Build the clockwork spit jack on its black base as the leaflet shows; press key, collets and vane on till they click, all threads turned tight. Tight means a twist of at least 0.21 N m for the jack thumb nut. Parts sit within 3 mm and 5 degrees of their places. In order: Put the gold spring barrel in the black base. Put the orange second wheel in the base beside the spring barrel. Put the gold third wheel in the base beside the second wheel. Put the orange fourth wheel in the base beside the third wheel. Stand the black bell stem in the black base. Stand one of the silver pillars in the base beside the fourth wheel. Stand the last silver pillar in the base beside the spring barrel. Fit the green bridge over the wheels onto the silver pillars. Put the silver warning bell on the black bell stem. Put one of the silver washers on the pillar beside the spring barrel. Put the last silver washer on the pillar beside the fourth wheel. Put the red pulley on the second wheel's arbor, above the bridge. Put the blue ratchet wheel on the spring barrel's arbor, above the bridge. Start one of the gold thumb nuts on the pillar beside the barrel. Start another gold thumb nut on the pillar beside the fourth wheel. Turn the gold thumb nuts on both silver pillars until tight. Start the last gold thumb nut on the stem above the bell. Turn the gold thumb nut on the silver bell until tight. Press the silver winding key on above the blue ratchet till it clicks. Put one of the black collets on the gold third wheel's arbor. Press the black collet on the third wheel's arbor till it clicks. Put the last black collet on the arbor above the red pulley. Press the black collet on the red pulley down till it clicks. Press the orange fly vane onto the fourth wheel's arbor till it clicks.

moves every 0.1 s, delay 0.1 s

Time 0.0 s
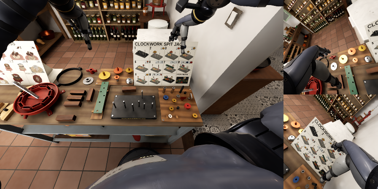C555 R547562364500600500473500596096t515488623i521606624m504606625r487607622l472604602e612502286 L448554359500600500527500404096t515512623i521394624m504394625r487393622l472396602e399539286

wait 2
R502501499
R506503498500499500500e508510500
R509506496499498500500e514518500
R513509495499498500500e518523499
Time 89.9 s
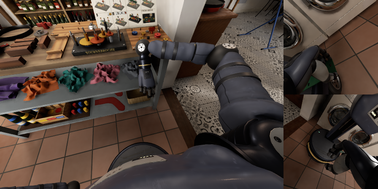C555 R514610329498600499518499402022t515528625i524566625m506565625r490540566l479539560e579557329 L420714196501600498472503596030t514484624i514423625m506455563r490458556l478458551e379598224

L493500501500505500500
L493500501500504501500
L493500501500504501500
L494500501500503500500
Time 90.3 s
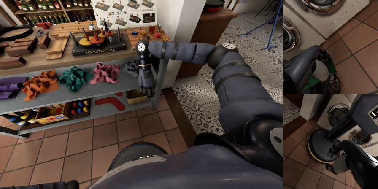C555 R514610329498600499518499402022t515528625i524566625m506565625r490540566l479539560e579556329 L418714197500600498479502598030t514484624i514423625m506455563r490458556l478458551e379598224

L495500501500503500500
hold
L499500500
hold
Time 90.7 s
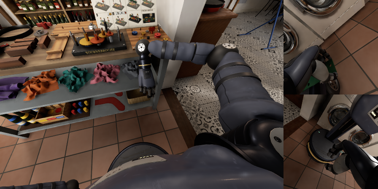C555 R514610329498600499518499402022t515528625i524566625m506565625r490540566l479539560e579556329 L416714197500600498482502598032t514485624i514422625m506455563r490458556l478458551e379597224

hold
Lt501489499i501511499
Lt501500500i500501500
Lt500502500i500499500
Lt500503500i500497500
Lt500503500i500496500
Lt501506500i501493500m500501503r500501502l500501501
Li501495500m500500506r500503503l500502505
Lm500500506r500502506l500501504
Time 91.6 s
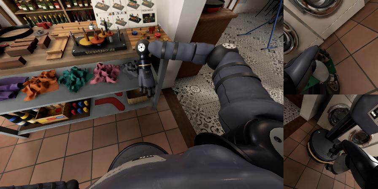C555 R514610329498600499518499402022t515528625i524566625m506565625r490540566l479539560e579556329 L416714197500600498482502598039t514490624i514416625m506456564r490458557l478459551e379597225

Lt500501500m500500506l501502504
Lm500501505r500500503l501501504
L503494501m500501504r500500502l501501504
L509484502m500500503r500500502
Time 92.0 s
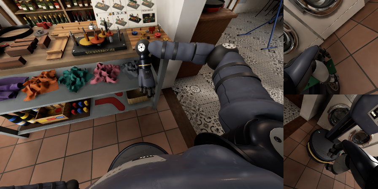C555 R514610329498600499518499402022t515528625i524566625m506565625r490540566l479539560e579556329 L416714197500600498482502598042t515492624i515414625m506456572r490460562l479461557e379597224

L522480504r500500502
L538485507m500500501r500500502l500500501
L544491509r500500502
L536494507
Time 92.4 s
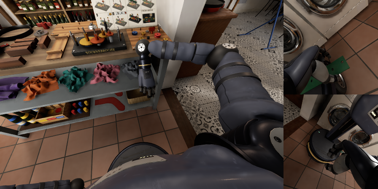C555 R514610329498600499518499402022t515528625i524566625m506565625r490540566l479539560e579556329 L428707199500600498482502598042t515492624i515414625m506456574r490460565l479461559e379597225

L523496505
hold
L502500500
hold
